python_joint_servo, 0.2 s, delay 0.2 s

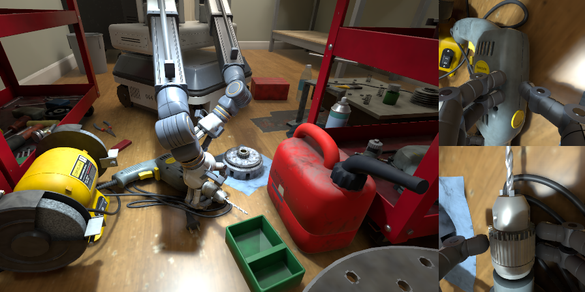R joints 43 66 273 22 -78 47, 546 -508 26, 13 39 -91, -10 -91 -40, 43, tips 0 -31 130, 12 30 130, -12 30 131. L joints -47 65 272 52 -59 -79, 403 -444 67, -32 -64 -69, 4 72 -69, 13, tips 0 16 145, 12 -14 146, -12 -14 146. Torso joints 18. Camera 813 -897 467, -47 72 -52, 83 56 3
right.servo_j([0.748, 1.159, 0.273, 0.388, -1.359, 0.824])
right.gripper.move(0.043)
right.move_thumb(0.000, -0.031, 0.130)
right.move_index(0.012, 0.030, 0.130)
right.move_middle(-0.012, 0.030, 0.131)
left.servo_j([-0.814, 1.137, 0.272, 0.911, -1.026, -1.383])
left.gripper.move(0.013)
left.move_thumb(0.000, 0.016, 0.145)
left.move_index(0.012, -0.014, 0.146)
left.move_middle(-0.012, -0.014, 0.146)
torso.move(0.018)

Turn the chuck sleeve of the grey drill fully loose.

right.servo_j([0.650, 1.160, 0.226, 0.134, -1.130, 0.973])
right.gripper.move(0.053)
right.move_thumb(0.000, -0.035, 0.132)
right.move_index(0.012, 0.035, 0.134)
right.move_middle(-0.012, 0.035, 0.134)
left.servo_j([-0.816, 1.137, 0.273, 0.911, -1.026, -1.383])
left.gripper.move(0.016)
left.move_thumb(0.000, 0.015, 0.145)
left.move_index(0.012, -0.015, 0.147)
left.move_middle(-0.012, -0.021, 0.149)
